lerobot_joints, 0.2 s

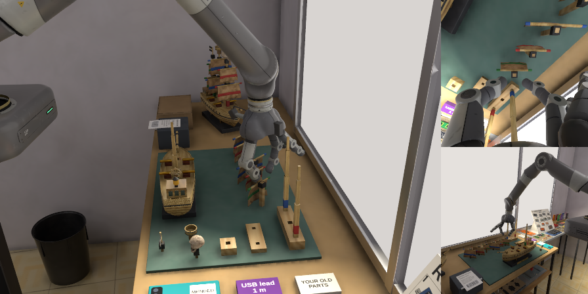R joints -22 53 -10 88 5 44 -54, 663 164 123, 4 5 -100, 71 71 6, 30, tips 0 -28 176, 30 125 157, 0 26 178, -30 122 159. Torso joints 846. Base. Camera 598 -830 668, -4 90 -43, 100 3 -3
{"j1.pos": -21.7, "j2.pos": 52.6, "j3.pos": -10.3, "j4.pos": 88.4, "j5.pos": 5.3, "j6.pos": 43.6, "j7.pos": -53.8, "grip.pos": 20, "thumb_x.pos": 0.0, "thumb_y.pos": -27.6, "thumb_z.pos": 176.2, "index_x.pos": 30.3, "index_y.pos": 124.7, "index_z.pos": 156.8, "middle_x.pos": 0.0, "middle_y.pos": 25.7, "middle_z.pos": 177.9, "ring_x.pos": -30.3, "ring_y.pos": 122.2, "ring_z.pos": 159.3, "t1.pos": 845.7, "forward.pos": 0.0, "left.pos": 0.0, "turn_left.pos": 0.0}

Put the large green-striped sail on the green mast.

{"j1.pos": -21.4, "j2.pos": 52.7, "j3.pos": -9.9, "j4.pos": 88.6, "j5.pos": 5.4, "j6.pos": 42.7, "j7.pos": -54.3, "grip.pos": 20, "thumb_x.pos": 0.0, "thumb_y.pos": -28.3, "thumb_z.pos": 176.1, "index_x.pos": 30.3, "index_y.pos": 124.2, "index_z.pos": 157.3, "middle_x.pos": 0.0, "middle_y.pos": 25.8, "middle_z.pos": 177.8, "ring_x.pos": -30.3, "ring_y.pos": 125.0, "ring_z.pos": 156.5, "t1.pos": 845.7, "forward.pos": 0.0, "left.pos": 0.0, "turn_left.pos": 0.0}
